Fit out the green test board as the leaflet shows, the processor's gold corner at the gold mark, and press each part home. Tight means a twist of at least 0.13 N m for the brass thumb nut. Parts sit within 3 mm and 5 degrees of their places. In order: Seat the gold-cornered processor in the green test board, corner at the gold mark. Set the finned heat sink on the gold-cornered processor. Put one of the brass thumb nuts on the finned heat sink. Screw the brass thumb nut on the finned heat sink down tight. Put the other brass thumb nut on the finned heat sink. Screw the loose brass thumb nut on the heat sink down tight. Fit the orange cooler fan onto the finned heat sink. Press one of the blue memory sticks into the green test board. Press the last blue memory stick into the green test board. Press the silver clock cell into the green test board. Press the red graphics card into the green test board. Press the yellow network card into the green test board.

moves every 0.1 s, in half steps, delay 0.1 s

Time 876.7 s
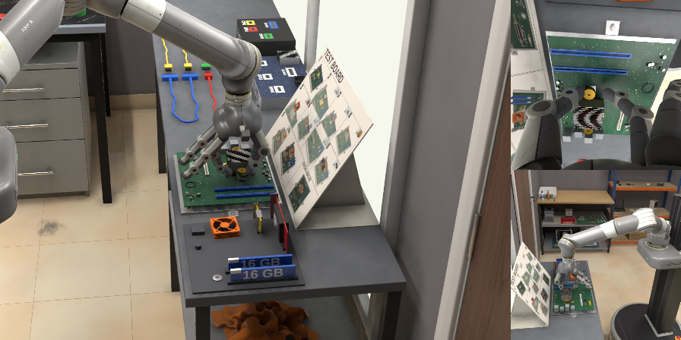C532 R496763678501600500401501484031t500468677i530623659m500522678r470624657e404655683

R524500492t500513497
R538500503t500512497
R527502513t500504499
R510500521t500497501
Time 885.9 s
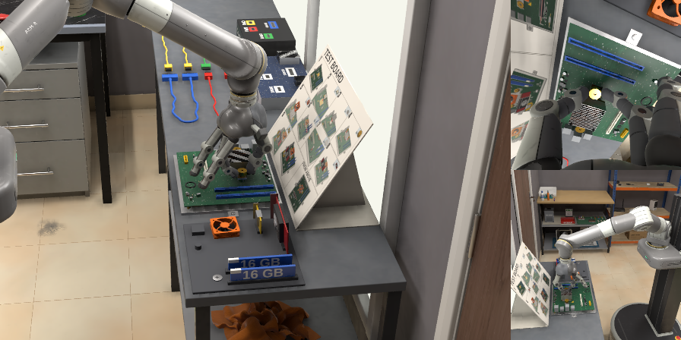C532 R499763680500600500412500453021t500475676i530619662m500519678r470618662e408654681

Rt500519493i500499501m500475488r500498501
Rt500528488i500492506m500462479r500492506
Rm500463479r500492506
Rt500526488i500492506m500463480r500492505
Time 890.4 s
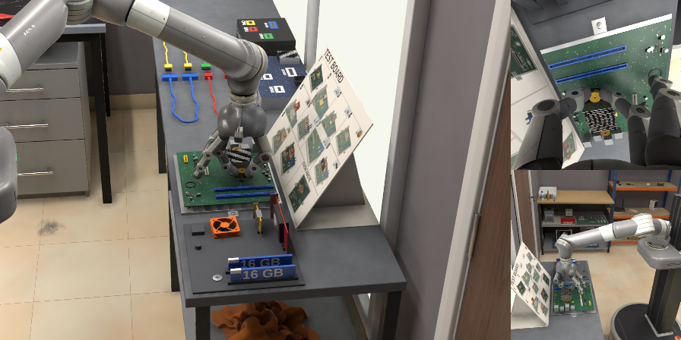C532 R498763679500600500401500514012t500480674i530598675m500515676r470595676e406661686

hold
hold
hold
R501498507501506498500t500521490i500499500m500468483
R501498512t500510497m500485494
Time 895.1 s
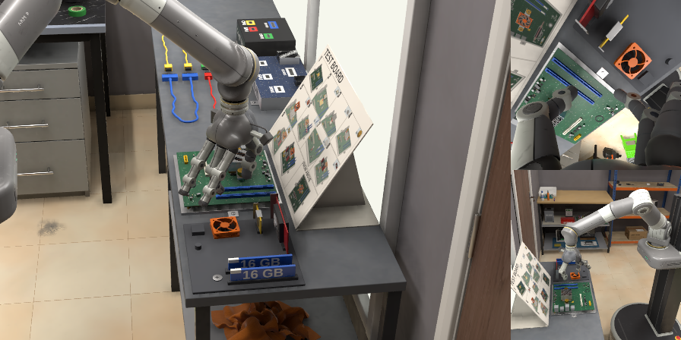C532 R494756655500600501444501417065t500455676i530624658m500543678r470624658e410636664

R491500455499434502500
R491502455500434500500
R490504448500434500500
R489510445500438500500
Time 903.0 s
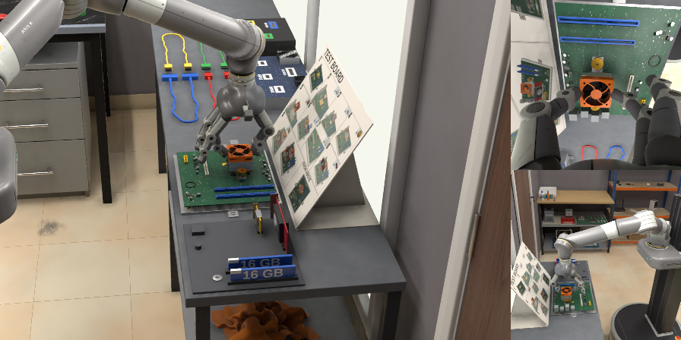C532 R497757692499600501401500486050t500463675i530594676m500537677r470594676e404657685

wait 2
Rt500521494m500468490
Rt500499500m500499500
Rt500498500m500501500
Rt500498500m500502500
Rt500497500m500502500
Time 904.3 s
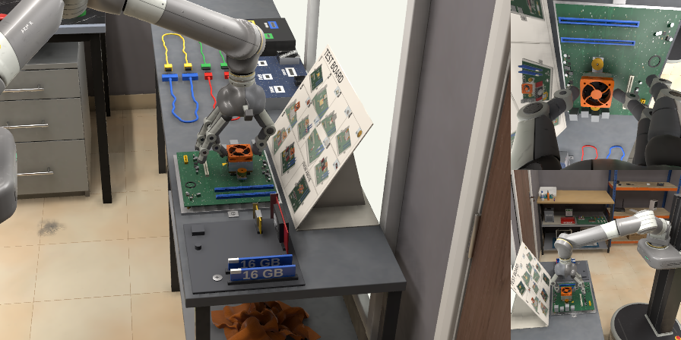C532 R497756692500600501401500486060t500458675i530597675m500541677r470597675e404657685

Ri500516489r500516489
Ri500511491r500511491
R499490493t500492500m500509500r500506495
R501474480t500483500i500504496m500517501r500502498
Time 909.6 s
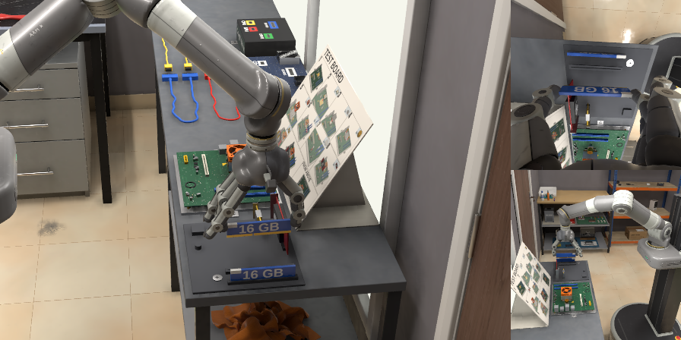C532 R508746611501600499401500485125t500425676i530605672m500573679r470599675e424642656

R486488614t500546499i500503498r500498501
R487496616e458508553
R486504618e461514552
R484512617502500501500e465516547
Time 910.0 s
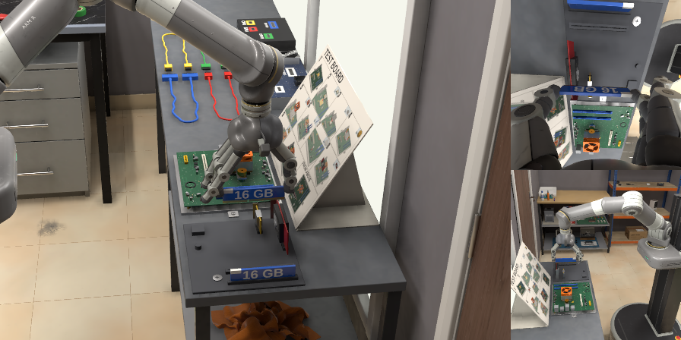C532 R505743633500600499401500485125t500425677i530605672m500573679r470598675e417642665

R486520614
R488530610
R488544597
R490552578
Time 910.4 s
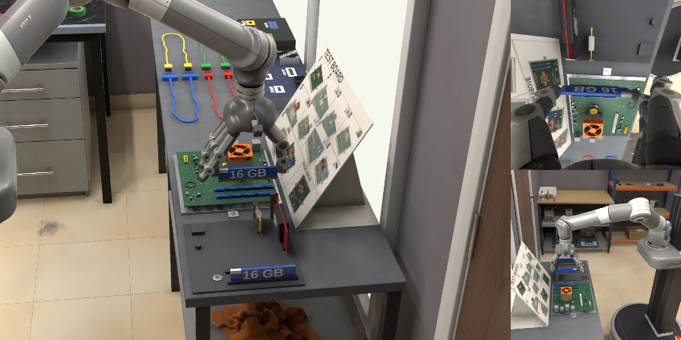C532 R502749662500600499401500485125t500425677i530605672m500573679r470598675e409649677

R493550550
R497544523
R499524506
R500506500
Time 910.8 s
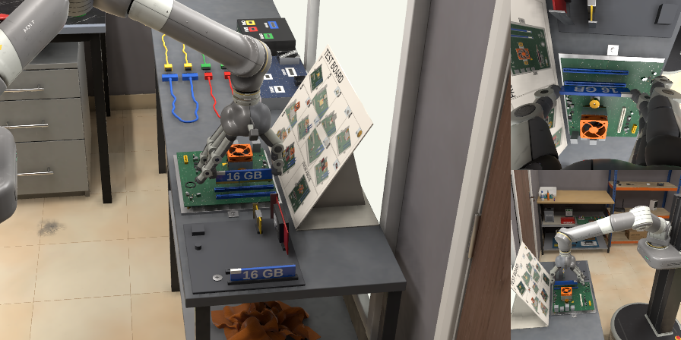C532 R500760671500600499401499485125t500425677i530605672m500573679r470598675e409655681

hold
hold
R500502500
hold
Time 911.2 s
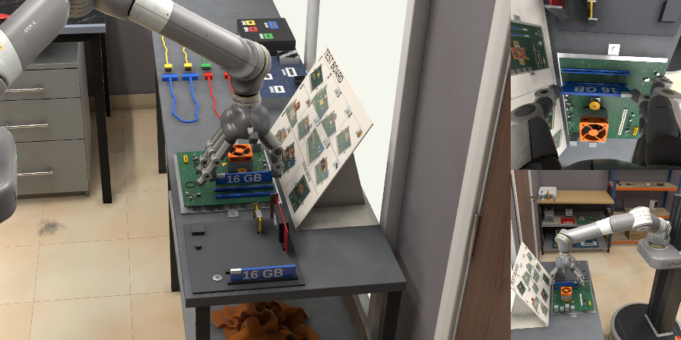C532 R500760671500600499401500485125t500425677i530605672m500573679r470598675e409655681

R498502499
R500504500
R500506500
R500506500498500499500
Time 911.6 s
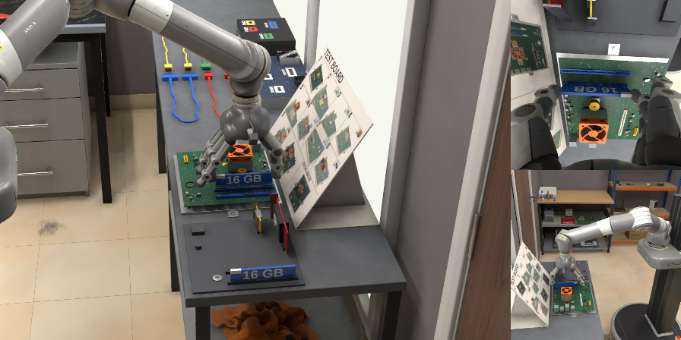C532 R500761671500600499401500485125t500425677i530605672m500573679r470598675e409655681

R500506500
R498508499
R498510499
R498514499
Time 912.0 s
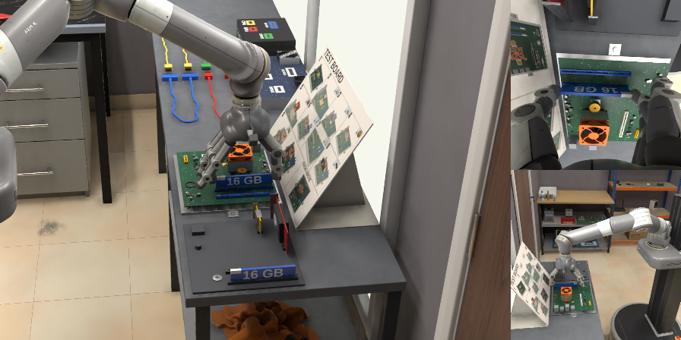C532 R500761671500600499401500485125t500425677i530605672m500573679r470598675e409656681

R496518498
R496520498
R496524498
R496526498
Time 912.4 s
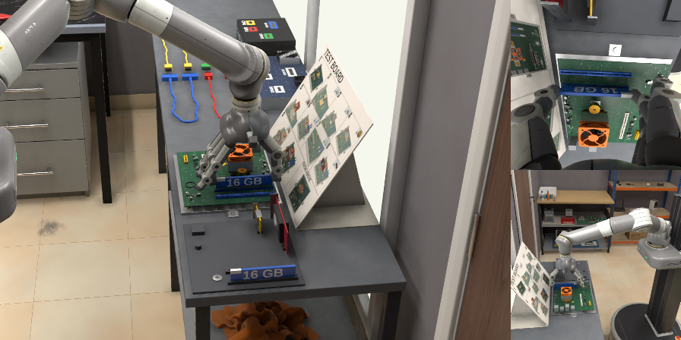C532 R500762671501600499401501485125t500424677i530605672m500573679r470598675e409657681

hold
hold
R498514499
R498508499
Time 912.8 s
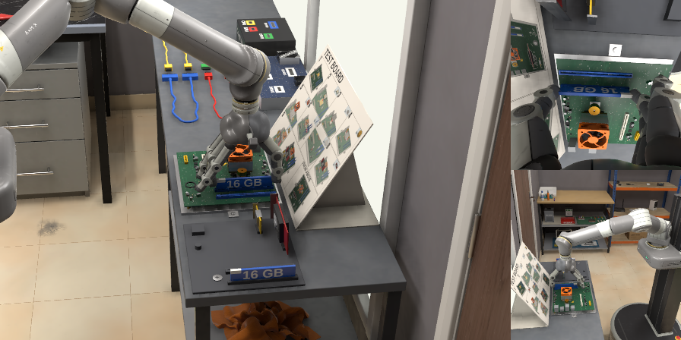C532 R500763671500600499401500485125t500424676i530605672m500572679r470598675e409657681

R500502500
R499496502
hold
R500496500501500498500
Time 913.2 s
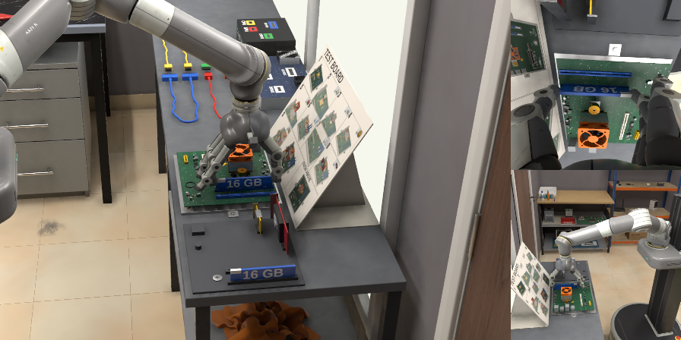C532 R500763671500600499401500485125t500424676i530605672m500572679r470598675e409657681

hold
hold
R500500500500500500500
hold
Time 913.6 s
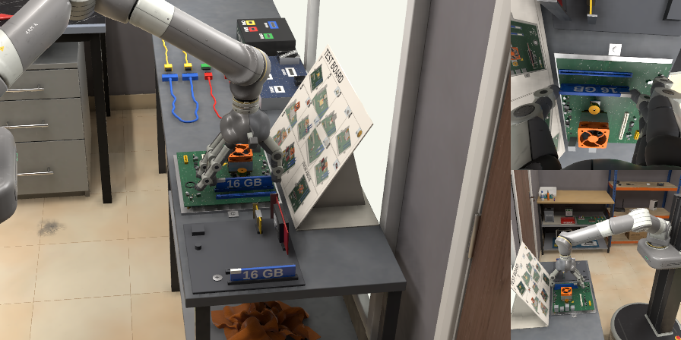C532 R500763671500600499401499485125t500424676i530605672m500572679r470598675e409657681

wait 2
Rt500528502i500502499m500457499
Rt500505501i500501500m500493501
Rt500499500m500501500
Rt500498500m500502500
Rt500497501m500502501
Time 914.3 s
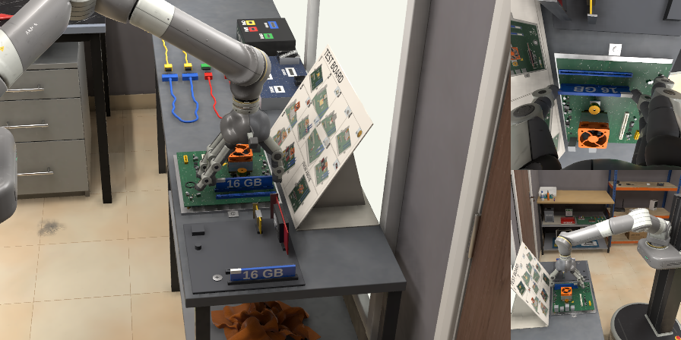C532 R500763671500600499401500485130t500421676i530605672m500575679r470598675e409657681

Rt500498501m500502501
Ri500502499r500502499
Rt500499500i500509494m500502500r500512493
Ri500512492m500502499r500516490
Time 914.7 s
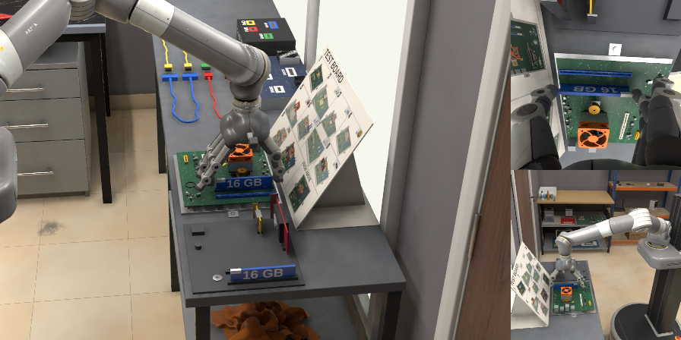C532 R500763671500600499401500485135t500419677i530607671m500577679r470601674e409657681

Rt500499499i500508494m500502499r500516490
Ri500506495m500502499r500515489
R500492496t500497499i500505496m500503499r500511491
R500474487i500507495r500507494
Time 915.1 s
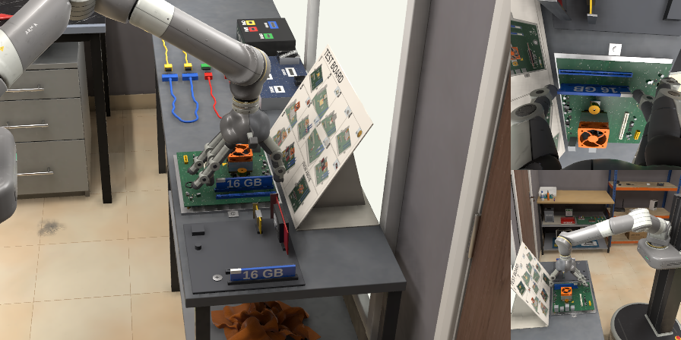C532 R500762671500600499401500485139t500417676i530614666m500580678r470620661e409656681

R503458468m500502500r500504496
R509454437i500505496
R513460411i500506494m500501500r500502499
R514470391
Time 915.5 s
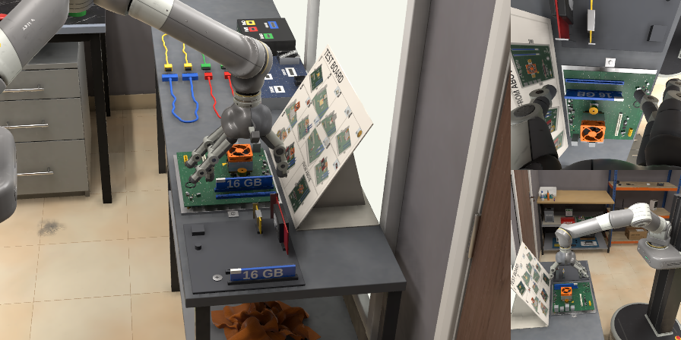C532 R502753658500600499401500485142t500416676i530622660m500582678r470624657e411649676

R515478385i500503497
R516484383501500498500i500503497
R514490382i500503497
R514494382i500503497
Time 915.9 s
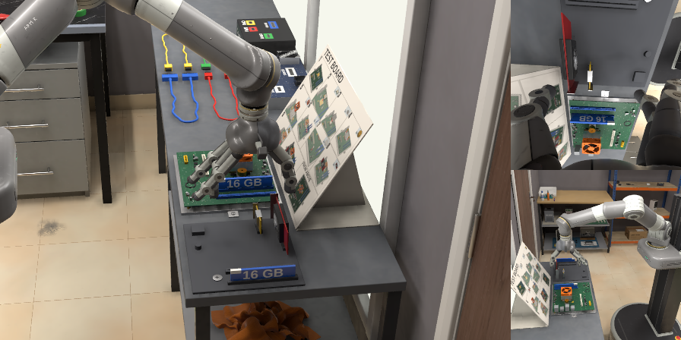C532 R505749635501600500401501485143t500415675i530620661m500582678r470625657e416645668

R516500383i500503497
R516504383i500503497
R514510386i500503497
R512516394i500503497
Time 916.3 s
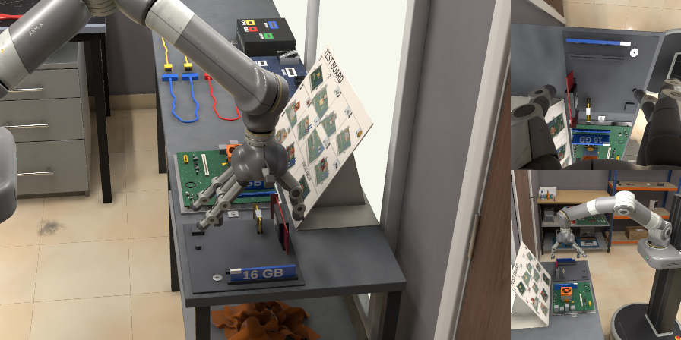C532 R509750606501600500401501485143t500415675i530617664m500582678r470625657e429645652

R510522411i500504496
R508526439
R505524467i500506495
R502512487
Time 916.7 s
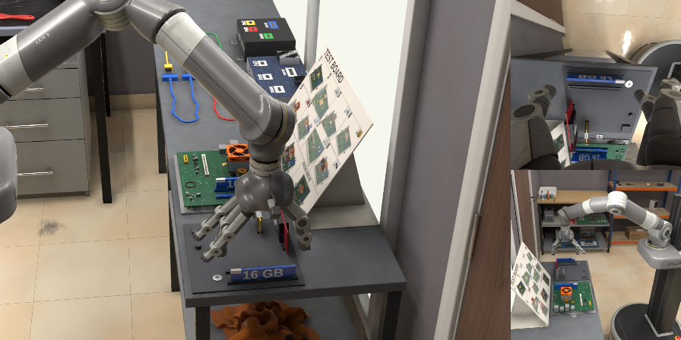C532 R510755592500600500401500485143t500415675i530615665m500582678r470625657e435647645

hold
Ri500505496
R500500500i500505496
R500506500i500505496
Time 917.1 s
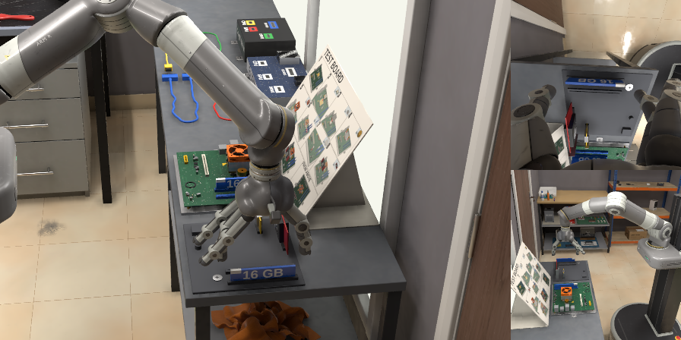C532 R511756591501600499401501485143t500415675i530620662m500582678r470625657e436648644

R500518500499500502500i500504496
R500528500
R500534500
R498536499
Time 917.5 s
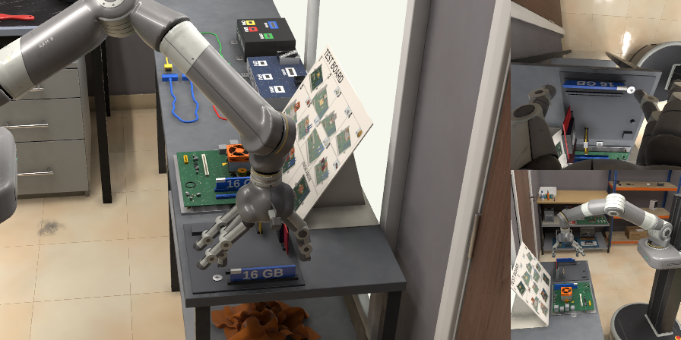C532 R511761591500600499401500485143t500415675i530624657m500582678r470625657e437651644

R498532499
R500520500
R500508500
hold
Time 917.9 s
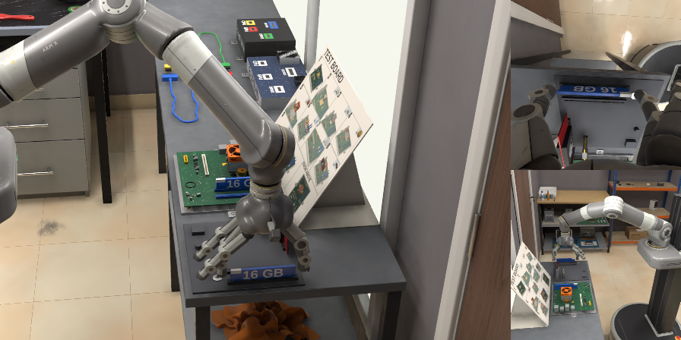C532 R511766591500600499401500485143t500415675i530624657m500582678r470625657e439654644

R500500500t500503500m500497500
Rt500512500m500489500
Rt500509501m500496501
Rt500504501i500498502m500494501r500498502
Rt500506502i500494505m500488502r500494505
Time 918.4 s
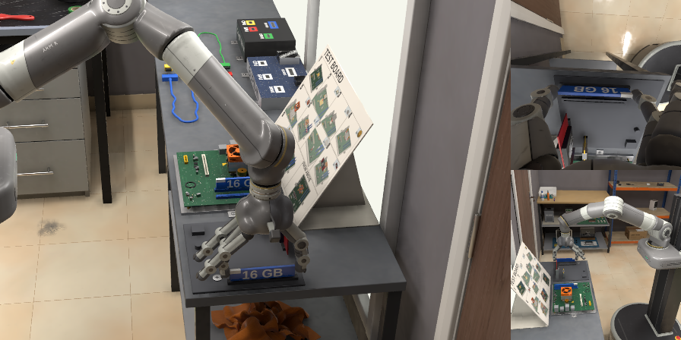C532 R511766591500600499401500485130t500422676i530624657m500576678r470625657e439654644

Rt500511503i500493506m500481503r500493506
Ri500492506r500493506
Rt500514502i500492506m500482502r500492506
Ri500492506r500492506
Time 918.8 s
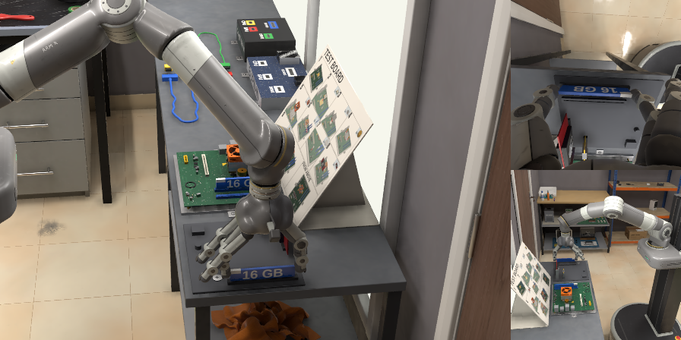C532 R511766591500600499401500485128t500422677i530616664m500573679r470618663e439654644

Ri500492505r500492506
Ri500492505r500492505
Rt500515502i500492505m500478502r500495503
R500484500t500528502i500492504m500457499r500500499
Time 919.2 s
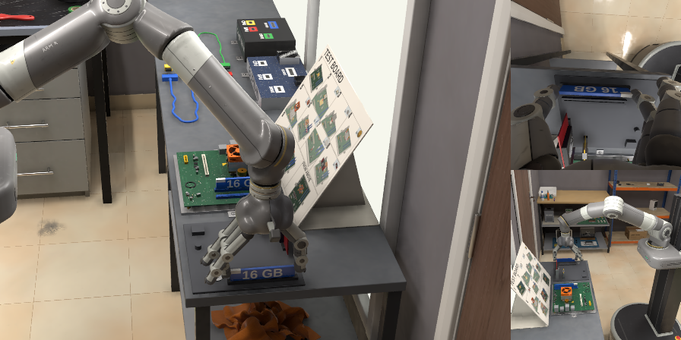C532 R511766591500600499401500485127t500423677i530607670m500574679r470607671e439654644

R498460504t500544499i500494503m500434491r500498501
R496434522t500546499i500494503m500431490r500495503
R494418548t500547498i500496502m500431489r500492504
R491422581i500496502m500430489
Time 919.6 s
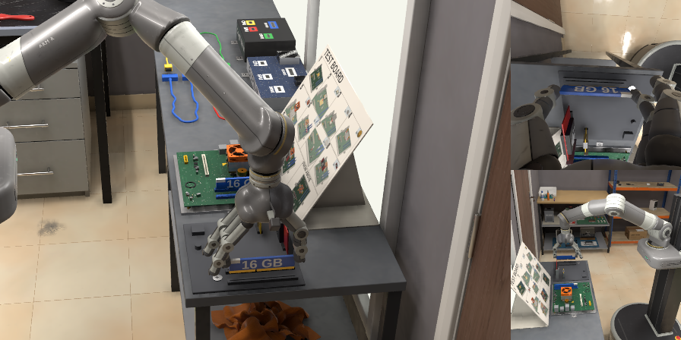C532 R510756595500600499401500485125t500424676i530599674m500573679r470604672e433646647

R488436606t500546499r500496502
R485456620i500498501r500495502e446484560
R484472626
R485486629
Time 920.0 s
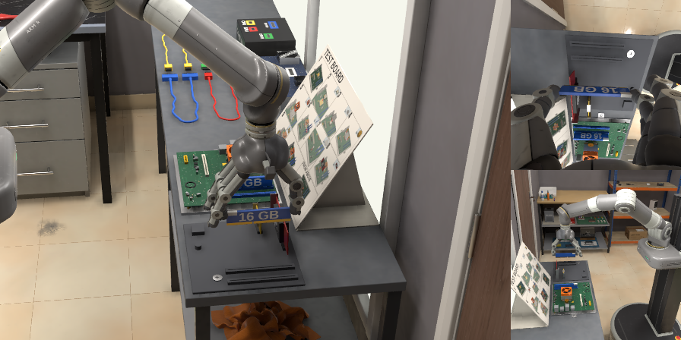C532 R507743618501600499401500485125t500424676i530596676m500573679r470597675e420642660

R484496631502498501500
R483512628
R485526624502500501500
R488546610
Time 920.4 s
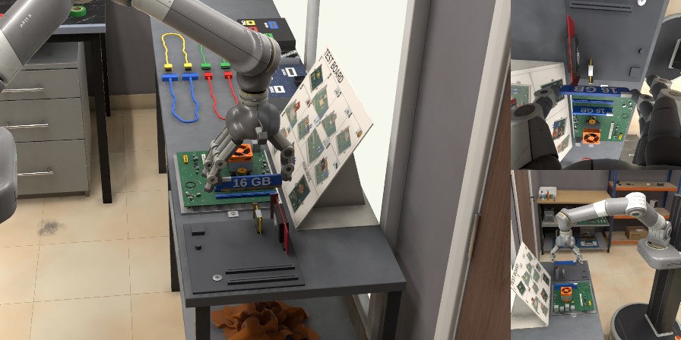C532 R503744647500600499401500484125t500424677i530595676m500573679r470595676e411644671

R489562590
R493566555
R498556521
R499534502
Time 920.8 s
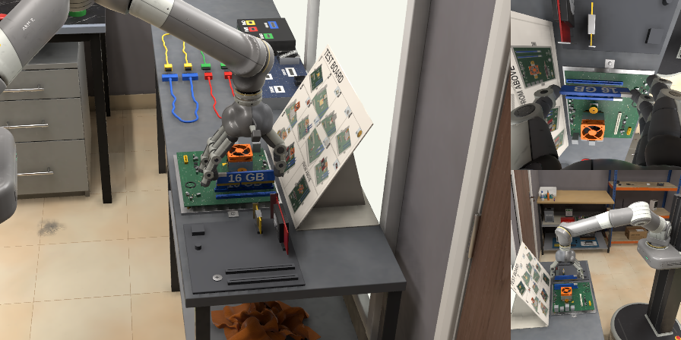C532 R501755663500600499401500484125t500424677i530595676m500573679r470595676e410651677

R499512497
hold
hold
hold
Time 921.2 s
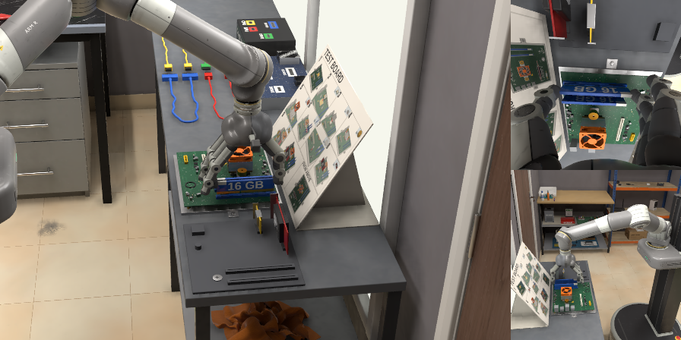C532 R501760664500600500401500484125t500424677i530595676m500573679r470595676e411653678

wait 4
R500502500
R500502500500502500500
R500504500
R500506500
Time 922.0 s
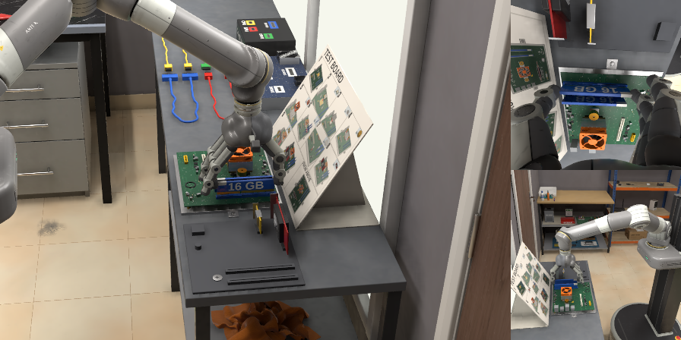C532 R501760664500600500401500485125t500424677i530595676m500573679r470595676e411654678

R501506498
R501506498
R500508500
R498510499
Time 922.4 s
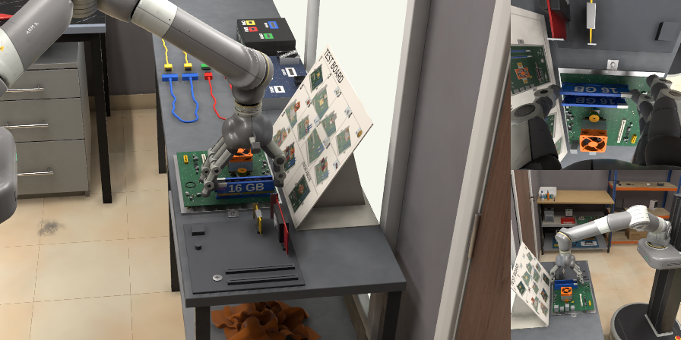C532 R501761663500600500401500485125t500424677i530595676m500573679r470595676e411654678

R498514499
R498518499
R498522499
R496524498
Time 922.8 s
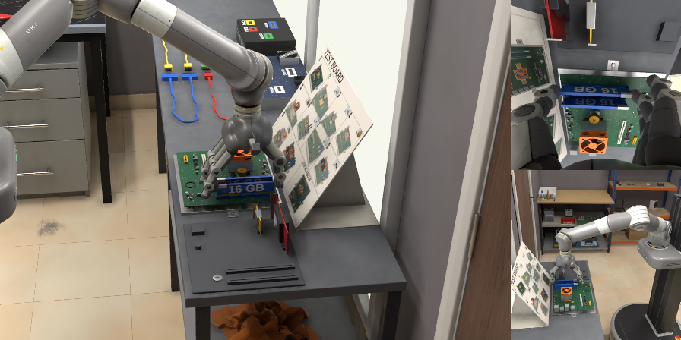C532 R501762663500600500401500485125t500425677i530595676m500573679r470595676e412654678

R496526498
hold
hold
R496520498
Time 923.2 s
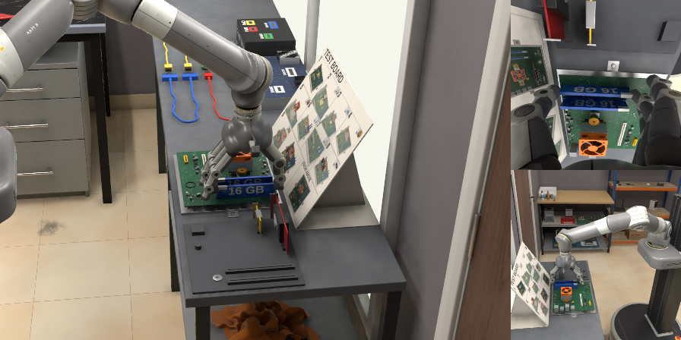C532 R501763663500600500401500485125t500424676i530595676m500572679r470595676e412655678

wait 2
R498514499
R497506501
R499500502
R499496502
R499494502
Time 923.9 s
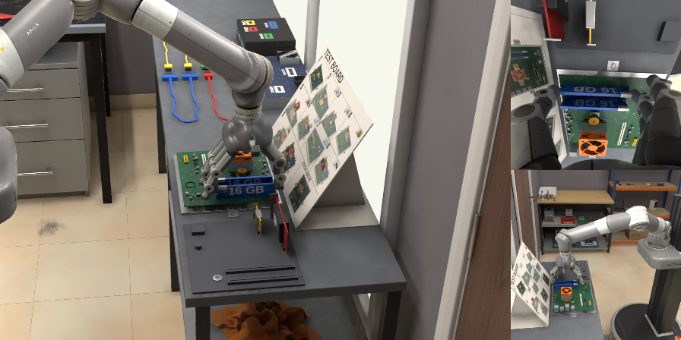C532 R501763663500600500401500485125t500424676i530595676m500572679r470595676e412655678

hold
hold
hold
R499496502
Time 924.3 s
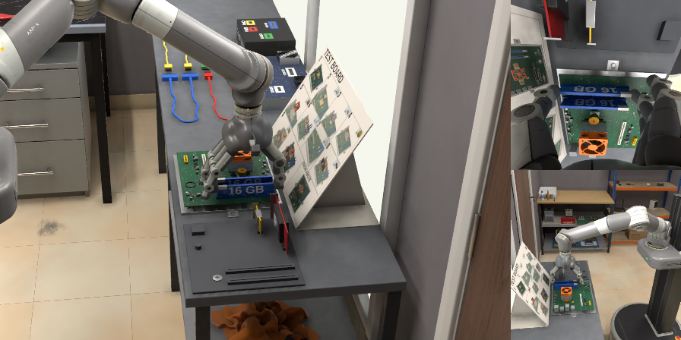C532 R501763663500600500401500485125t500424676i530595676m500572679r470595676e412655678

hold
hold
hold
R500500500
hold
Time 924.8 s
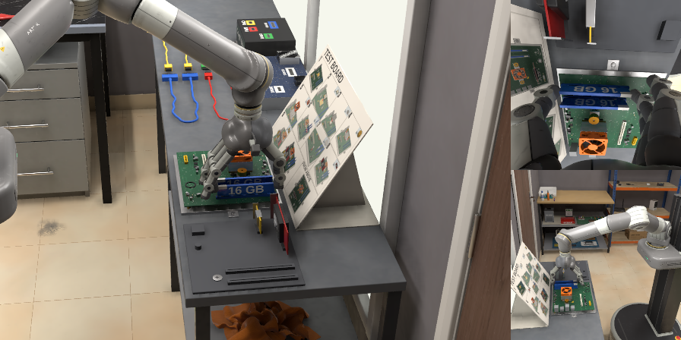C532 R501763664500600500401500485125t500424676i530595676m500572679r470595676e412655678

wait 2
Rt500528502m500457499
Rt500505501m500493501
Rt500499500m500501500
Rt500498500m500502500
Rt500497501m500502501
Rt500498501
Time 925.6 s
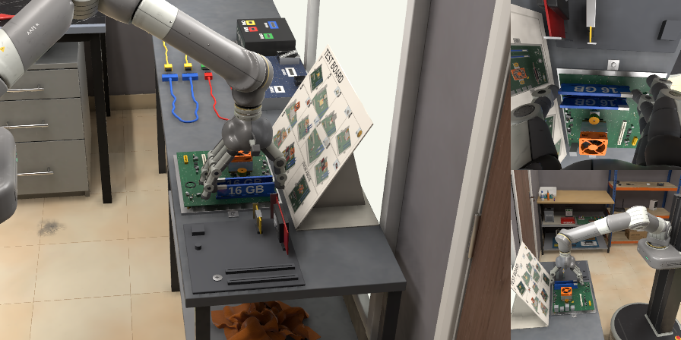C532 R501763664500600500401500485131t500421676i530595676m500576678r470595676e412655678

R498492499
R500474500t500499500i500512494m500502500r500512494
R500460500t500499499i500517491m500502499r500520489
R500458500i500517490m500502499r500520488
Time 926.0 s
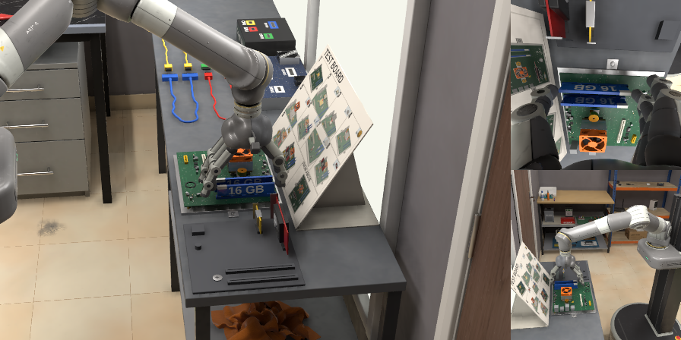C532 R501759664500600500401500485135t500419677i530601673m500578679r470601673e410652678

R500468500i500516489m500502499r500516489
R500484500t500499500i500513490r500511491
Rt500499500i500509492r500508494
Ri500504496r500505496
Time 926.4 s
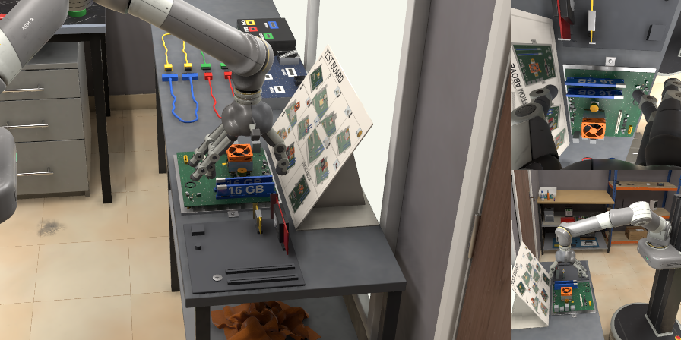C532 R501753664500600500401500485138t500418676i530621660m500579678r470621660e409650677

Ri500504496
Ri500505496
hold
Rt500499500i500503497m500502500
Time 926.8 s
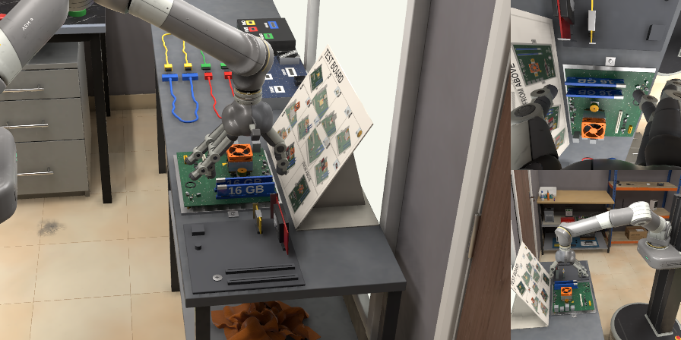C532 R501753664500600500401500485138t500418676i530622659m500580678r470625657e409650677

Rt500495500m500505500
Rt500492500m500508500
Rt500491500i500501499m500508500
hold
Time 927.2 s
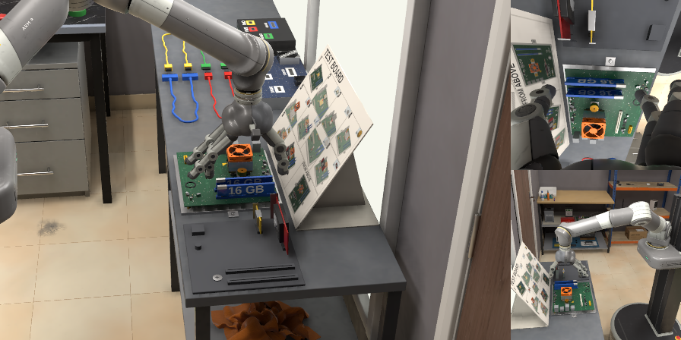C532 R501753664500600500401500485148t500413676i530624658m500585678r470625657e409650677

hold
Rm500501500
hold
Rt500503500m500497500
R497496492500498500500t500511500m500488500
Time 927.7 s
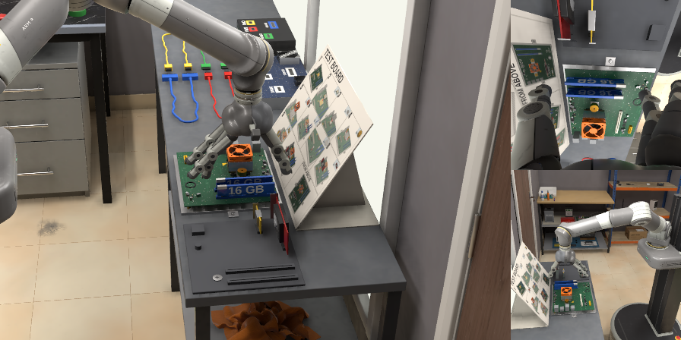C532 R501753664500600500401500485152t500408676i530624657m500590678r470625657e409650677

R496490480t500511500m500488500
R495486466500494500500t500510499m500489499
R490488453500488500500t500508499m500489500
R487494440500478500500t500507499m500488500
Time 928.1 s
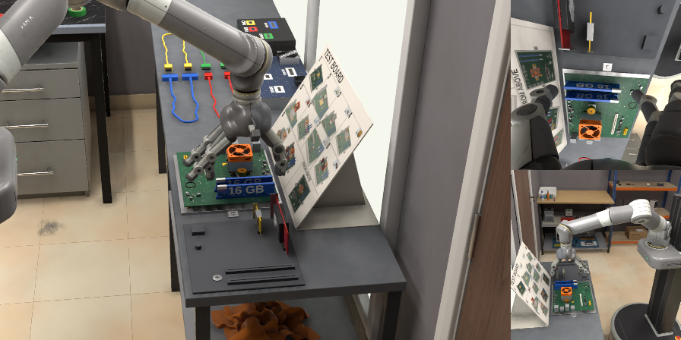C532 R500751658500600500402500481132t500420676i530624657m500576678r470625657e409648675

R488496434500466500500t500507500m500487500
R488496434500458500500t500507500m500488500
R488498438499456502500t500508500m500488500
R490500444499456502500t500508500m500488500
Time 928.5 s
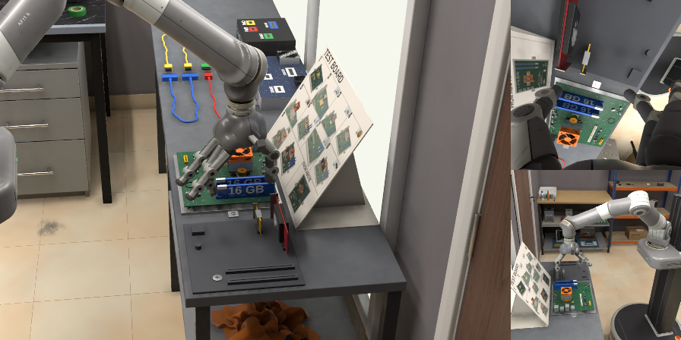C532 R498750644500600500411500455109t500428676i530624657m500561678r470625657e411640668

R491502446500456500500t500509500m500488500
R489502445500456500500t500509500m500488495
R487502445500456500500t500510500m500488490
R490502444498454499500t500510500m500486483
